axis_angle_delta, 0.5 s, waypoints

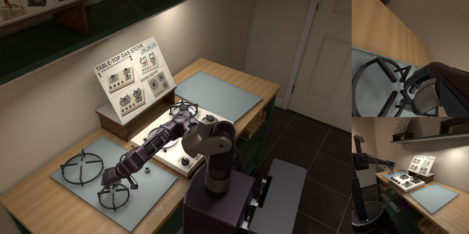R 504 -78 869, 20 -26 -94, 79 61 0, 16, tips 12 25 104, 20 53 106, 5 54 105, -8 33 56, -18 33 50. Base. Camera -84 494 1873, 35 -69 -64, -89 -46 0

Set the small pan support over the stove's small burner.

position: -0.1 0.0 -0.4; rotation: 0.61 0.02 -0.79 0.3; gripper: 0.0; thumb: 0.0 0.7 0.0; index: 0.0 -1.1 0.0; middle: 0.0 -0.9 0.0; ring: 0.0 0.0 0.0; little: 0.0 0.0 0.0
base: 0.0 0.0 0.0
